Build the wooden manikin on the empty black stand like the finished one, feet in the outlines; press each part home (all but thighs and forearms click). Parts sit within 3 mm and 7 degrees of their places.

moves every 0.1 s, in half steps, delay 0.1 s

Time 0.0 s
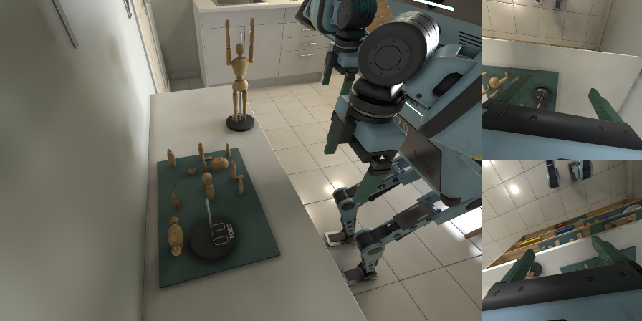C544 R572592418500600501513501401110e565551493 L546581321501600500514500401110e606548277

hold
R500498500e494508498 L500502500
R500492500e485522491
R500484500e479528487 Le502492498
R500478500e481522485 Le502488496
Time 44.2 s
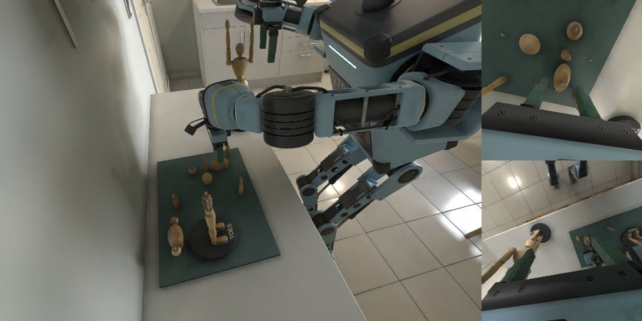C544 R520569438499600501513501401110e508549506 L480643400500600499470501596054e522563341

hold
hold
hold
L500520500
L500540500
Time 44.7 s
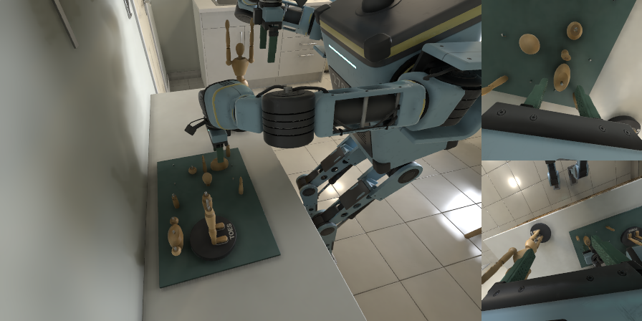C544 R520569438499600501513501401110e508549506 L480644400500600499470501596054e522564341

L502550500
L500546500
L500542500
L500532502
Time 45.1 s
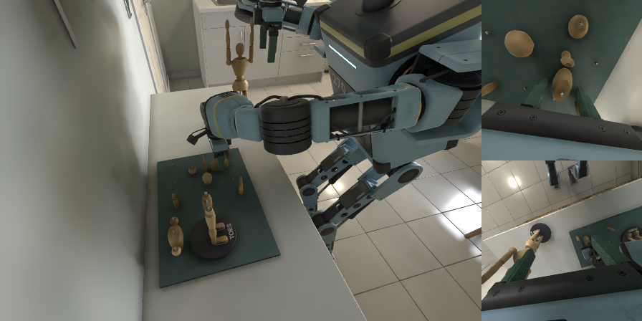C544 R520569438499600501513501401110e508549506 L480654400501600499471501596054e522570343

L500516502
L500506500
hold
L500500498500500500460
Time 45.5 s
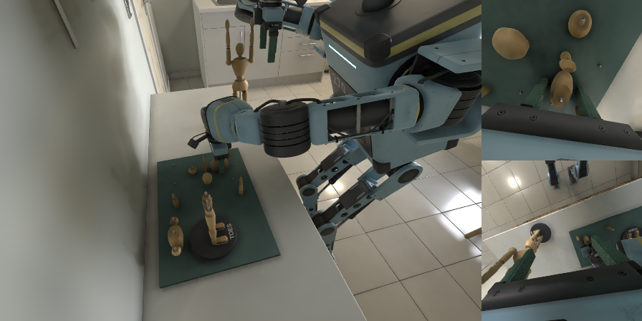C544 R520569438499600501513501401110e508549506 L480657400501600499471501596054e522571344

L500500500500500500460
L500500500500500500460
L500500500500500500490
L500500500500500500490
L500500500500500500490
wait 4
L500478502500498500500
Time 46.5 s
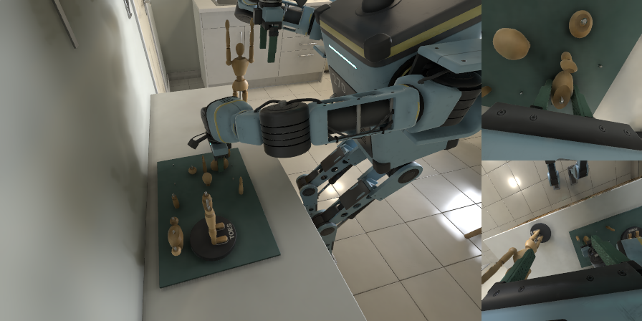C544 R520569438499600501513501401110e508549506 L480657400501600499471501596036e522571344

L500452500502492500500
L500428498502484500500
L501418492500476500500
L499412482498470500500
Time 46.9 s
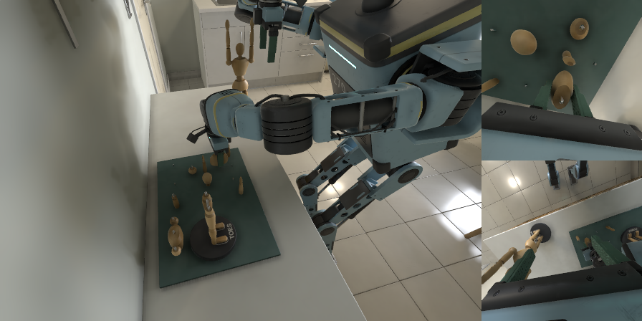C544 R520569438499600501513501401110e508549506 L480648400500600500465500594036e522566341

L500414470500464500500
L501420460500462500500e512448461
L501428454500462498500e517450459
L499436450500464498500
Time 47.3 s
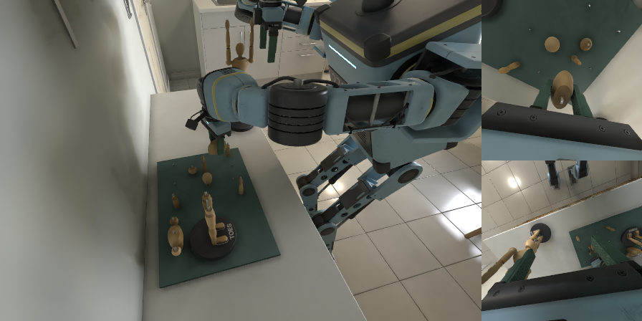C544 R520569438499600501513501401110e508549506 L480628393500600500440500580036e525552332

L499444446500464500500
L500450444500464500500
L500454440500462498500
L500458438500462498500
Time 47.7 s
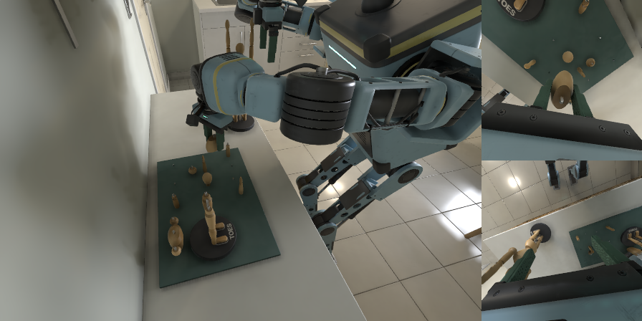C544 R520569438499600501513501401110e508549506 L480616381500600500420500560036e529546322

L500462438500464500500
L500466436500464500500
L500468434500464500500
L500470430498464500500
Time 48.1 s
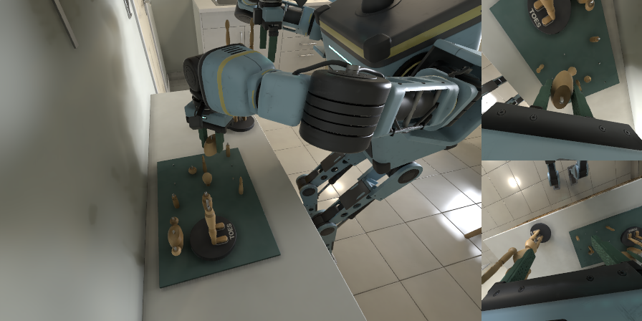C544 R520569438499600501513501401110e508549506 L480608368500600500407500536036e536542313

L499472428500462500500
L499478426500462498500e532486464
L501480422500464498500
L499486416500464500500
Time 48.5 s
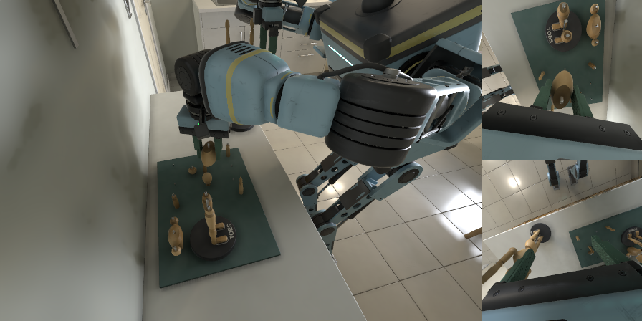C544 R520569438499600501513501401110e508548506 L480602352501600500400501509036e542540305

L500496412500464500500
L499506416498468500500
L501518428498472500500
L501534452500478500500
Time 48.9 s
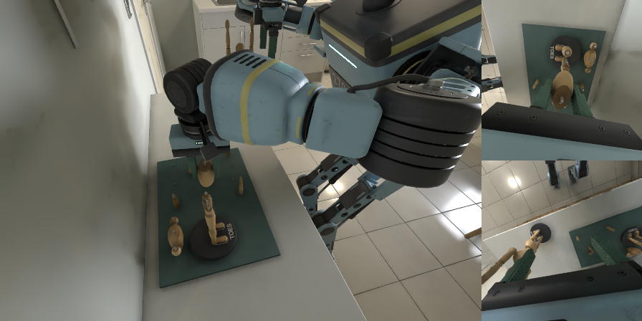C544 R520569438499600501513501401110e508548506 L480602336501600500401501486036e547541299

L500540474500484500500
L499528490
hold
hold
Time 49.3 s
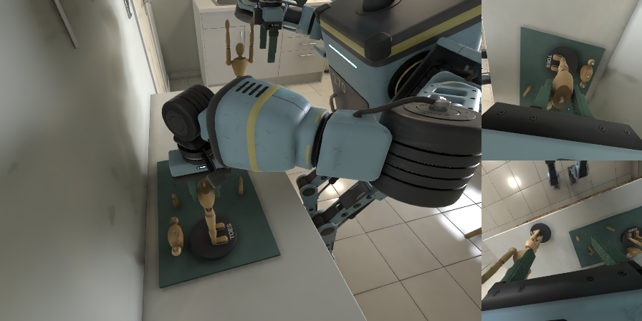C544 R520569438499600501513501401110e508548506 L480609329501600500403501474036e549544296

hold
hold
L500502502
L502506502
L502510502
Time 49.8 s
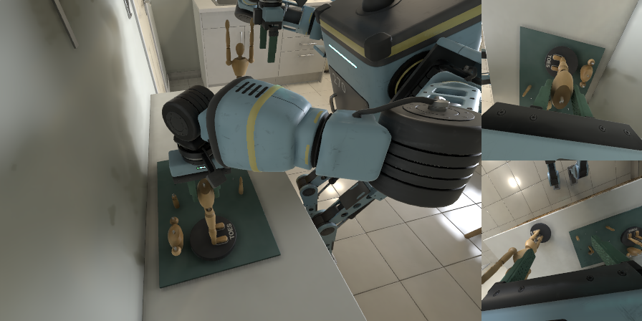C544 R520569438499600501513501401110e508548506 L480609329501600500403501474036e549545296

L500512500
L500514500
L500516500
L500510500
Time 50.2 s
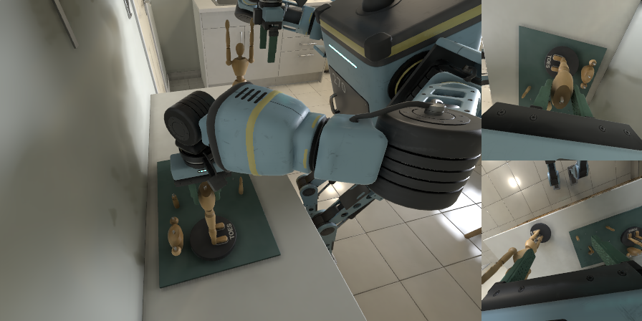C544 R520569438499600501513501401110e508548506 L480612329501600500403501474036e549546296

hold
hold
L500508500
L500518500
L500524500500498500500
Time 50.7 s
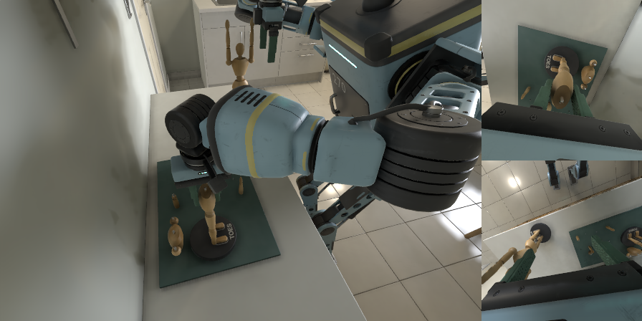C544 R520569438499600501513501401110e508548506 L480613329501600500403501474036e549547296

L500530500e496506502
L500532500
hold
hold
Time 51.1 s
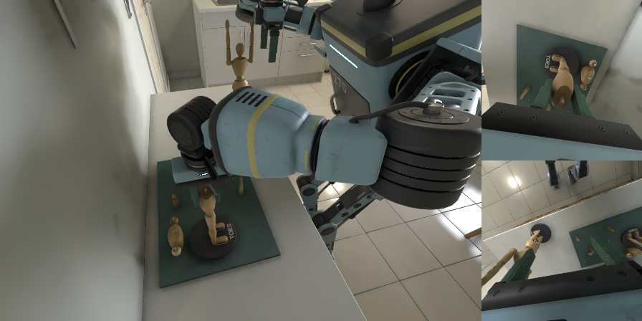C544 R521569439499600501513501401110e508549506 L480613329499600500404499474036e549546296

hold
L502512500
L502496500
L502492500
hold
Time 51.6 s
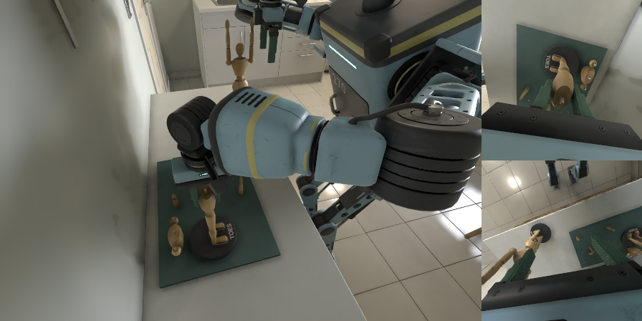C544 R520569438500600501513501401110e508549506 L480613329500600500404500474036e549546296

hold
hold
L500492500500500498512
hold
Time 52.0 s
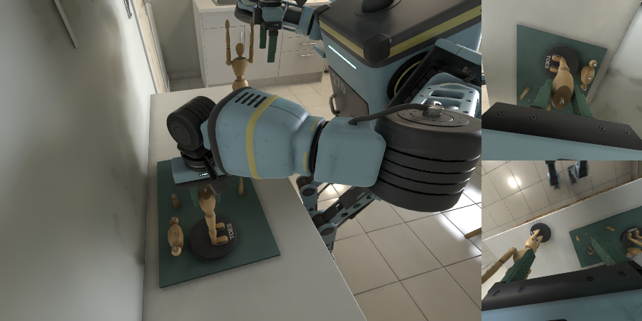C544 R520569438499600501513501401110e508548506 L480613329500600500404500474038e549546296

hold
hold
hold
hold
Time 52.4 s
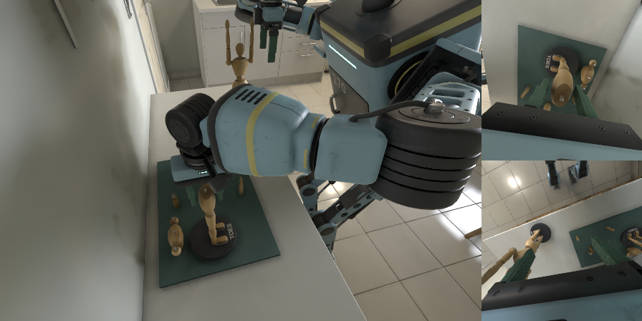C544 R520569438499600501513501401110e508549506 L480612329500600500404500474048e549545296

hold
L502480502
L502456500
L500438500
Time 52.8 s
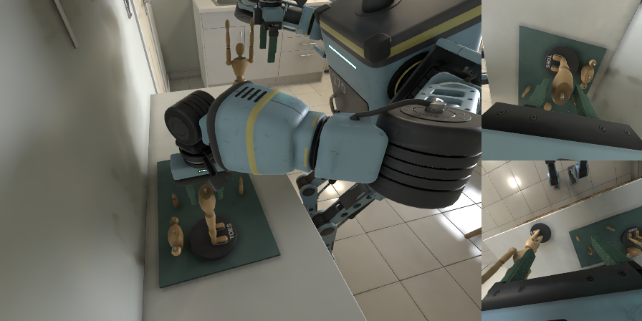C544 R520569438499600501513501401110e508549506 L480608329501600500404500474048e549544296

L498438504500502500473
L493458520500506500500
L486488537500510500500
L476520561500516498500
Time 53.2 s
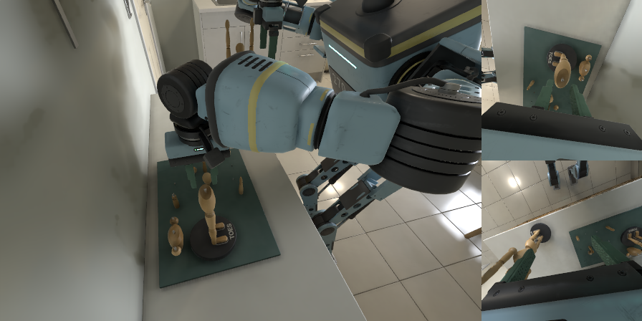C544 R520569438499600501513501401110e508549506 L479599333500600500403500478021e548540299

L471540578500522500500e453508547
L469552584500526500500e448512555
L469556582500528500500
L469560580500530500500
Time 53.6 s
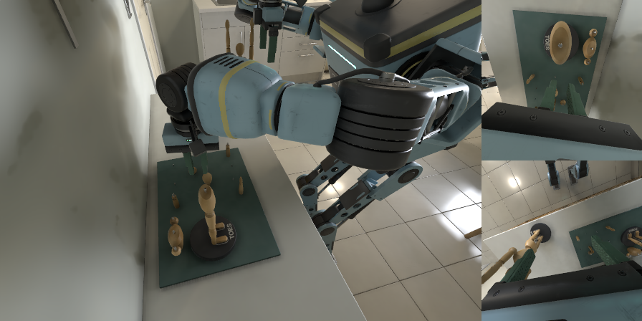C544 R520569438499600501513501401110e508549506 L472609350501600500400501496021e537544310

L469560580500534502500
L471562578500534502500
L471562578500532502500
L471564578500532500500
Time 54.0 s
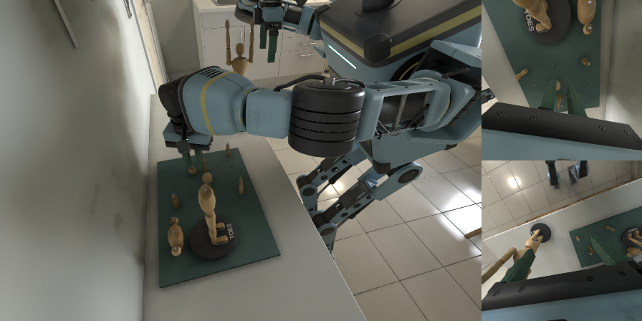C544 R520569438499600501513501401110e508549506 L467621365501600499402501517021e530549321

L471564576500532500500
L473564574500530502500
L474562570500526502500
L476558565500522500500
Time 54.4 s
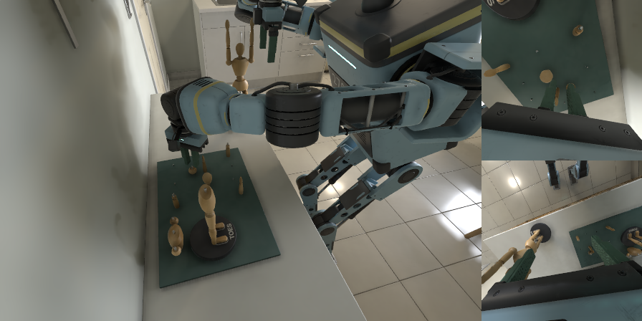C544 R520569438499600501513501401110e508549506 L460636383501600499409501541021e522562342

L481552555500516500500
L485544543500510502500
L488536529500506502500
L493522516
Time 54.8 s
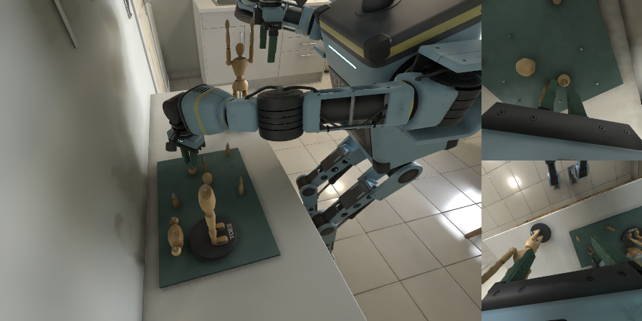C544 R520569438499600501513501401110e508549506 L457646393501600499413501550021e521570356

hold
hold
hold
hold
